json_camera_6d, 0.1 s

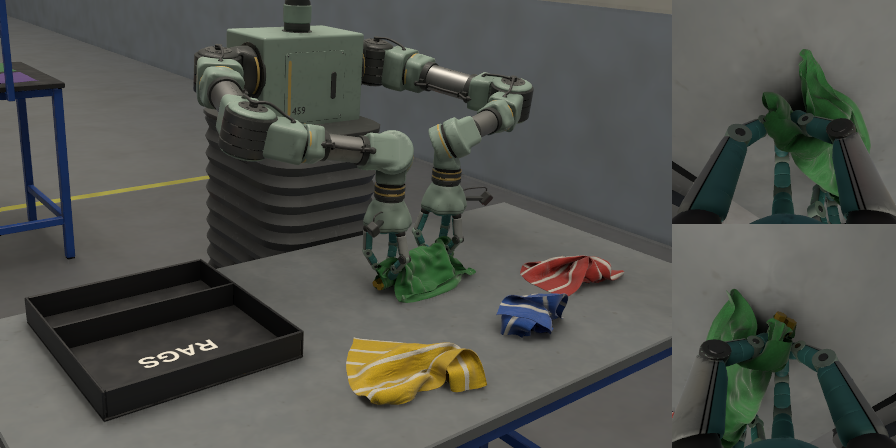R 96 91 1569, -4 94 34, -62 -29 73, 10, tips 0 -22 145, 0 2 144, -14 5 144. L 218 55 1664, -4 94 35, 62 30 -73, 14, tips 0 17 147, 4 -6 146, -17 -13 144. Base. Camera 655, 4 -94 -34
{"right": {"position": [0.096, 0.091, 1.569], "rotation": [-0.783, 0.181, -0.596, -0.621, -0.292, 0.727], "gripper": 0.010, "thumb": [0.000, -0.022, 0.145], "index": [0.000, 0.002, 0.144], "middle": [-0.014, 0.005, 0.144]}, "left": {"position": [0.218, 0.055, 1.664], "rotation": [0.784, -0.184, 0.592, 0.619, 0.295, -0.728], "gripper": 0.014, "thumb": [0.000, 0.017, 0.147], "index": [0.004, -0.006, 0.146], "middle": [-0.017, -0.013, 0.144]}, "base": [0.000, 0.000, 0.000]}

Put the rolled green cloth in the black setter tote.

{"right": {"position": [0.096, 0.086, 1.567], "rotation": [-0.784, 0.182, -0.594, -0.620, -0.290, 0.729], "gripper": 0.013, "thumb": [0.000, -0.002, 0.134], "index": [-0.024, -0.014, 0.121], "middle": [0.012, -0.006, 0.126]}, "left": {"position": [0.218, 0.049, 1.663], "rotation": [0.783, -0.185, 0.593, 0.620, 0.294, -0.727], "gripper": 0.000, "thumb": [0.000, 0.009, 0.144], "index": [-0.001, 0.000, 0.143], "middle": [-0.018, -0.011, 0.145]}, "base": [0.000, 0.000, 0.000]}
